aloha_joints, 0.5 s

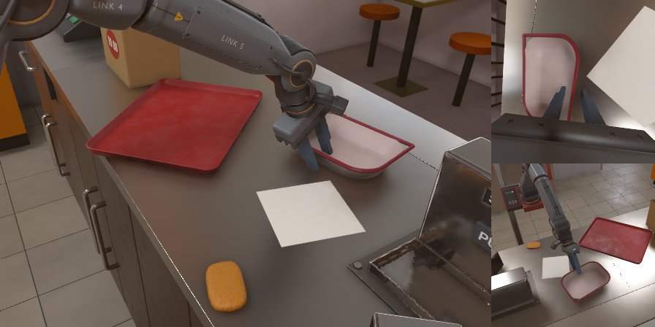R joints -7 40 80 7 33 -102, 856 114 32, 45 12 -89, -86 -22 -46, 38. Torso joints 594. Camera 332 -501 550, 40 72 -56, 88 -48 1
[-0.120, 0.696, 1.402, 0.115, 0.570, -1.788, 0.30, 0.594]

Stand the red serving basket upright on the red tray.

[-0.119, 0.698, 1.400, 0.116, 0.569, -1.790, 0.02, 0.594]
